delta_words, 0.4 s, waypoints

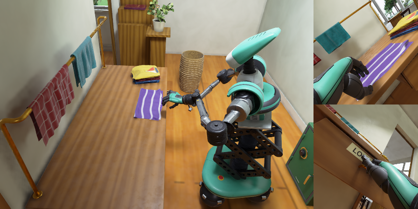R 113 1069 1529, -93 36 8, -36 -93 1, 0, tips 65 96 80, 24 81 105, 5 85 111, -13 78 106, -33 79 109. L 94 873 1191, -45 87 21, 79 49 -37, 31, tips 15 -23 124, 21 -70 125, 4 -70 125, -12 -70 121, -28 -72 109. Base. Camera 1737, 1 59 81, 100 -2 0

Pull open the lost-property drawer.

R right 16 down 6 near 2 tipnear 1 tipright 1t500500500i500500500m500499500r500500500l500491501 L left 1 away 1 open 1t500500500i500500500m500499500r499500500l500500500 B500500500
